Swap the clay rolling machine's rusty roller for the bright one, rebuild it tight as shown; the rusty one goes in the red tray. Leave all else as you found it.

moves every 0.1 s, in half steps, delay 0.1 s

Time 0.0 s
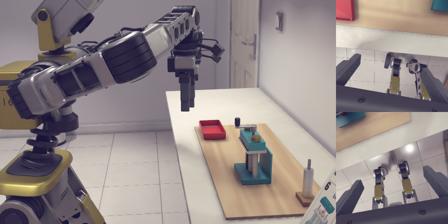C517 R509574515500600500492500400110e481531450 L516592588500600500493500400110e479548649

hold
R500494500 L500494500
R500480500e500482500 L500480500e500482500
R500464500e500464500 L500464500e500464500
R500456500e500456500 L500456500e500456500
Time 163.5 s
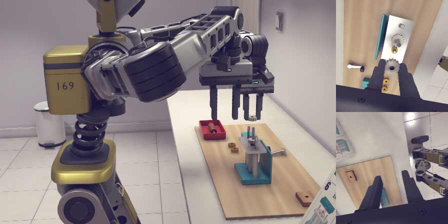C517 R530573480500600500400500495036e494532420 L559597550500600500400500494024e528536614

L500500500
hold
L500504500
L500518500
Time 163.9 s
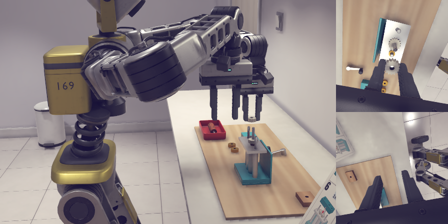C517 R530573480500600500400500494036e494532420 L559597548500600500400500494024e528536613

L502534500
L502540500
L500538500
L500530500
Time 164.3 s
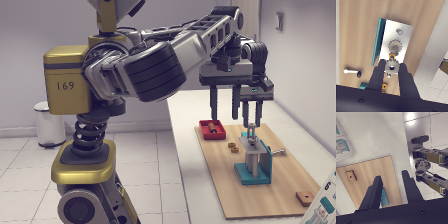C517 R530573480500600500400500494036e494532420 L559603548500600500400500494024e528539613

L500522500
L500516500
L500514500
L500510500
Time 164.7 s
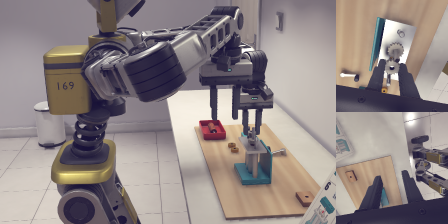C517 R530573480500600500400500494036e494532420 L559608548500600500400500494024e529543613

hold
hold
hold
L500504500
L500508500
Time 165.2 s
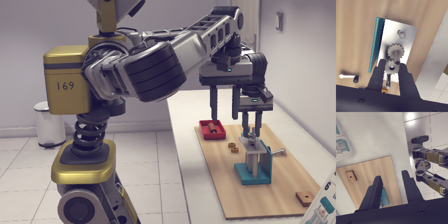C517 R530573480500600500400500494036e494532420 L559609548500600500400500494024e529543613

L500510500
L500508500500500500514
hold
hold
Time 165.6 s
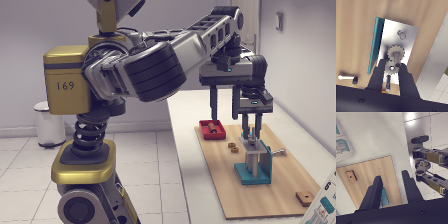C517 R530573480500600500400500494036e494532420 L559611548500600500400500494038e529544613

hold
L500496500
L500478500
L500456502e497470503
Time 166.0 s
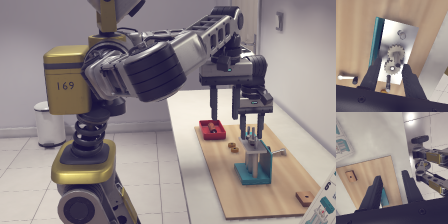C517 R530573480500600500400500494036e494532420 L559609548500600500400500494038e529543613

L502442511
L505442528500500500509
L514462561
L518486593500502500506
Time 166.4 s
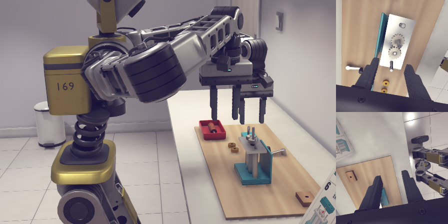C517 R530573480500600500400500494036e494532420 L560599553500600500400500494047e527538616

L522508610
L522524612501500502504e468508571
L523542609
L522556604500500500500
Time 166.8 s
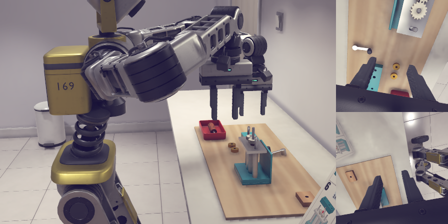C517 R530573480500600500400500494036e494532420 L565603579500600500400500495057e520540635

L519570599
L518576595500500500504
L517578589e481530526
L518576585
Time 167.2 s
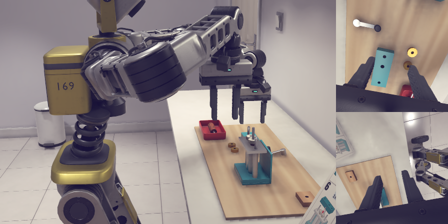C517 R530573480500600500400500494036e494532420 L569617598499600500400499495061e515546642

L513564571
L510548552
L506524526
L502506509
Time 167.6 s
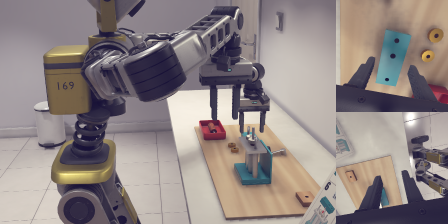C517 R530573480500600500400500494036e494532420 L572630612499600500400499495061e512552645

hold
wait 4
L500500498
hold
hold
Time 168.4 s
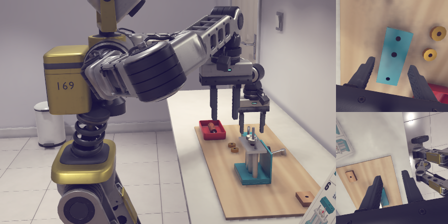C517 R530573480500600500400500494036e494532420 L572630612500600500400500495061e512552646

hold
L498522500
L496544499
L498544500
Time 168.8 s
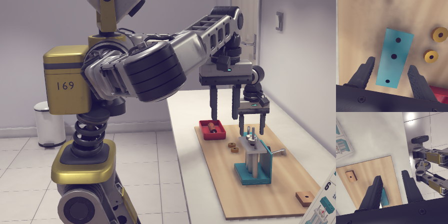C517 R530573480500600500400500494036e494532420 L571634612499600500400499495061e512555645

L500528500500500498500
L500516500
L500508500500500500460
L500504500500500500460
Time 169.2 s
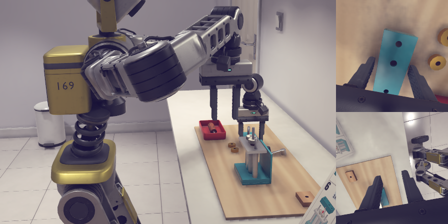C517 R530573480500600500400500494036e494532420 L571639612500600500400500495061e512557644

L500500500500500500460
L500500500500500500490
L500496500500500500490
L500480500500500500490
L501456496
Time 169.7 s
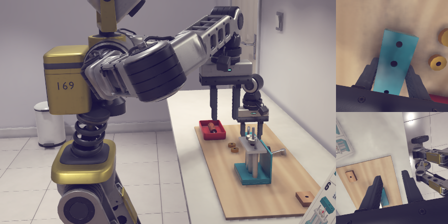C517 R530573480500600500400500494036e494532420 L571638612500600500400500495047e512556645

L499436479e501464504
L499422461e510458494
L499418438
L497420419
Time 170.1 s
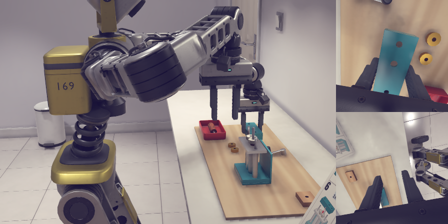C517 R530572480500600500400500494036e494531419 L572623606500600500400500495047e514548644

L497424413
L499424411
L498430407e531464448
L498438401e531464440
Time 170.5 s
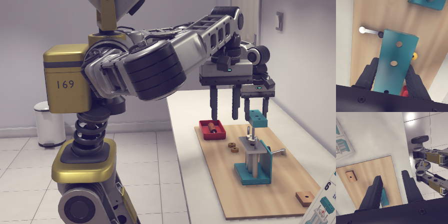C517 R530573480500600500400500494036e494531419 L571609589500600500400500495047e518544638

L497450396e531476433
L496462392e531480423
L497476388
L498486390
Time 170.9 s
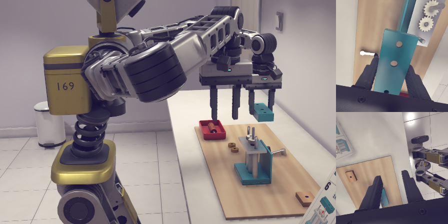C517 R530573480500600500400500494036e494532420 L570598567500600500400500495047e525537623

L498494409
L497498435
L500500467
L500500490
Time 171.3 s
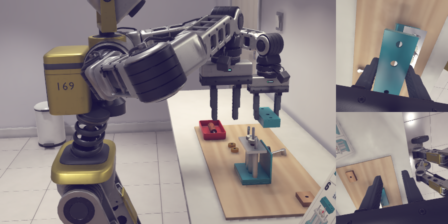C517 R530573480500600500400500494036e494532420 L569596546500600500400500495047e529538605

hold
hold
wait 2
L500500502
hold
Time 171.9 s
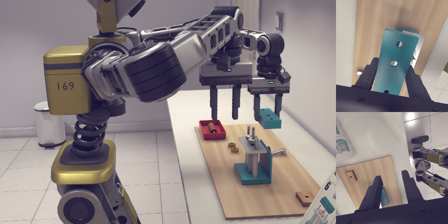C517 R530573480500600500400500494036e494532420 L570596545500600500400500495047e529538606

hold
hold
L480500499
L457500498e495486521
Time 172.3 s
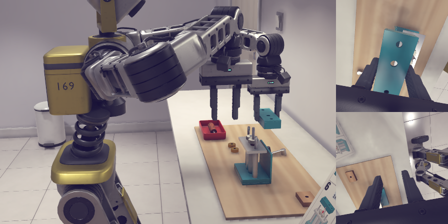C517 R530573480500600500400500494036e494532420 L568596546500600500400500495047e529538607

L451498498e495484521
L457502498e496494517
L476518498
L492536500
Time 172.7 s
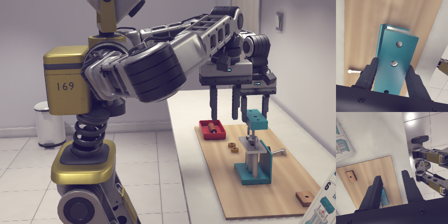C517 R530573480500600500400500494036e494532420 L560597545500600500400500495047e528536610

L498542500
L500538500
L500530500
L500522500
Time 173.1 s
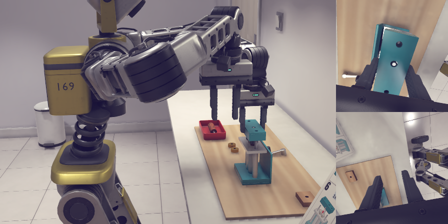C517 R530573480500600500400500494036e494532420 L559605545500600500400500495047e529540610

L500516500
L500514500
hold
L500502500
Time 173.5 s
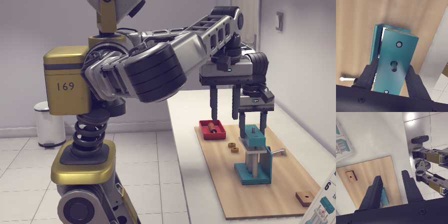C517 R530573480500600500400500494036e494532420 L559609545500600500400500495047e529543610

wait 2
L500506500
L500512500
L500514500
L502510500
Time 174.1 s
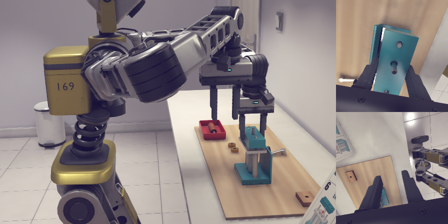C517 R530573480500600500400500494036e494532420 L559610545500600500400500495047e529543610

L500508500
L500506500500500500511
hold
hold
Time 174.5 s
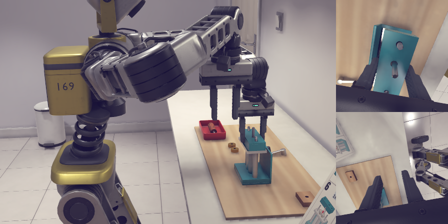C517 R530573480500600500400500494036e494532420 L559612545500600500400500495049e529544610

hold
L498496500
L498476500
L500452502
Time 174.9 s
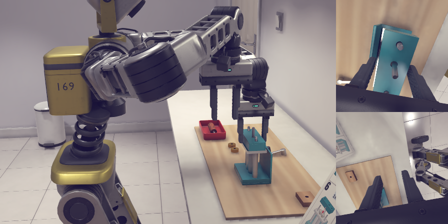C517 R530573480500600500400500494036e494532420 L559612545500600500400500495058e529544610

L501430504e497460503
L499422512500500500495e493452513
L496442540
L492472574500500500494
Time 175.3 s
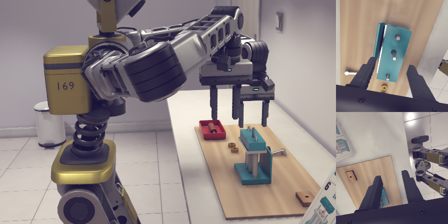C517 R530573480500600500400500494036e494532420 L559599546500600500400500495053e528537612

L492498601
L488518615502500500497
L488542615e457518590
L488562608e456524580
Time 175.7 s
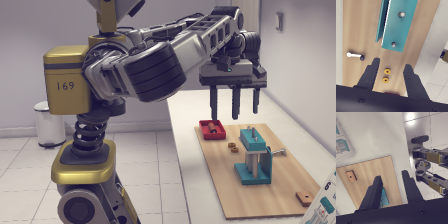C517 R530573480500600500400500494036e494532420 L557597567501600500400501495044e522536630

L490578599e456534570
L492586593500500500496e460536556
L491590588
L492588583
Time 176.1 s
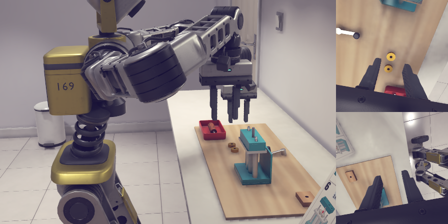C517 R530573480500600500400500494036e494533420 L555615591500600500400500495040e510545648

L494574568
L496554550
L498528526
L498510508
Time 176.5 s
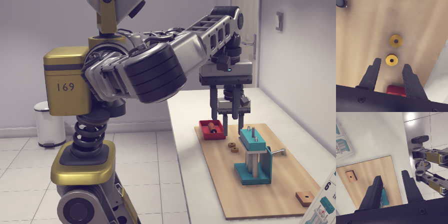C517 R530573480500600500400500494036e494533420 L553629604500600500400500495040e505550653

L500500500
hold
hold
hold
hold
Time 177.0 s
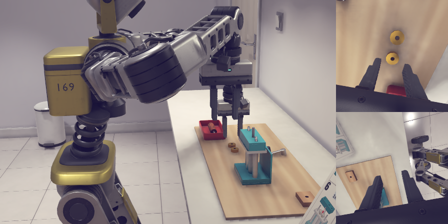C517 R530573480500600500400500494036e494533420 L553630605500600501400501495040e505551653

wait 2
L500522498500500502500
L499544498
L498544500
L500528502
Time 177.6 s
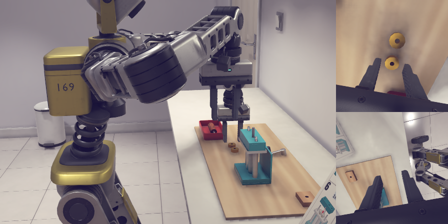C517 R530573480500600500400500494036e494533420 L553636605499600500400499495040e506553652

L500516500
L500508500500500500460
L500504500
hold
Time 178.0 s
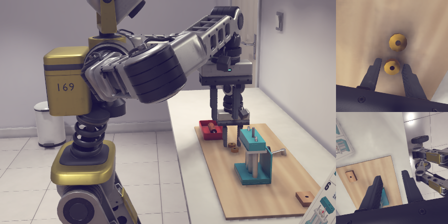C517 R530573480500600500400500494036e494533420 L553639605499600500400499495026e506555651

hold
L500496500
L500476500
L501452496500494500500e497474505
L503436478500470500500e504464499
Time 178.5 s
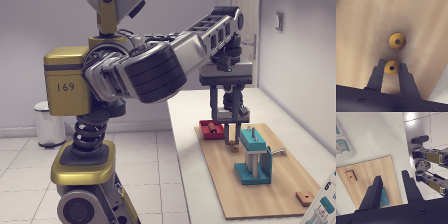C517 R530573480500600500400500494036e494533420 L553636605500600500400500494026e506554652

L504428460500440500500
L504432441500418500500
L506438434500404500500
L507440430500398500500
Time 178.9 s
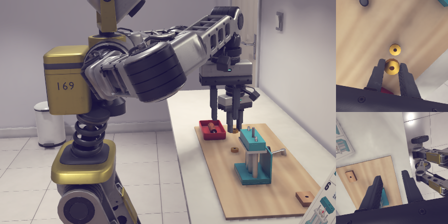C517 R530573480500600500400500495036e494532420 L554619593500600500420500440026e510547648

L509440430500398500500e535470457
L507442430500398500500
L505446429500396500500
L508452426500396500500
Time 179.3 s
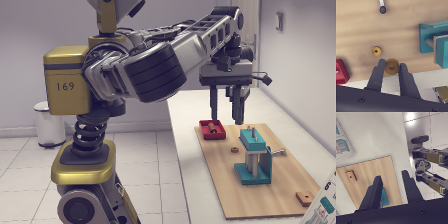C517 R530573480500600500400500494036e494532420 L555608579500600500475500403026e516542641

L508458424500396500500e531472442
L507464421500396500500
L507470419500398498500
L508478416500398498500
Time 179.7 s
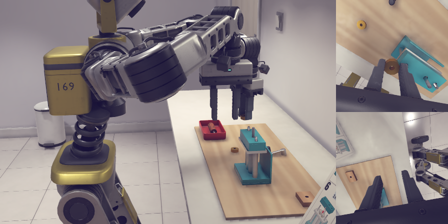C517 R530573480500600500400500494036e494532420 L557599562499600501551501414026e523537628

L509484414499396498500e523486421
L509492414498396500500e517484422
L508496416500402500500
L507498428500418498500
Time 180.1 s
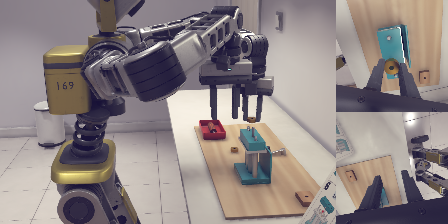C517 R530573480500600500400500494036e494532420 L559596544499600500597501475026e528534611

L505498446500440498500
L503500472498466500500
hold
hold
